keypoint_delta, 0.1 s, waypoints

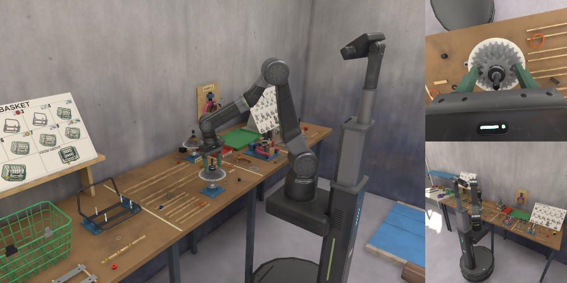R -5 678 1337, 10 99 -11, -71 0 -70, 71. Base. Camera 812, 0 38 93, 100 1 0

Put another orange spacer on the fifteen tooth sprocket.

R500440500501500499499500501 B500500500
